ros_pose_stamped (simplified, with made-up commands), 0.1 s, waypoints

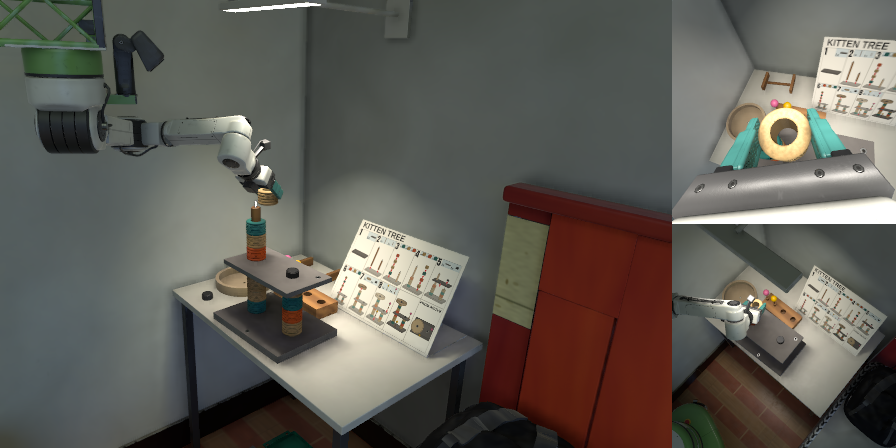R 816 241 1160, 56 51 -65, 68 -74 0, 60. Base. Camera 426 -1164 1541, 38 87 -31, 92 -39 4
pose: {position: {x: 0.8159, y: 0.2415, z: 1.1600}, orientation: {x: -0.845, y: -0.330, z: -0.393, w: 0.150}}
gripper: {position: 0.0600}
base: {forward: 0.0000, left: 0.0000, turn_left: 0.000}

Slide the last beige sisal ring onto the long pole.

pose: {position: {x: 0.8042, y: 0.2654, z: 1.1661}, orientation: {x: -0.849, y: -0.320, z: -0.394, w: 0.147}}
gripper: {position: 0.0519}
base: {forward: -0.0007, left: -0.0004, turn_left: 0.000}
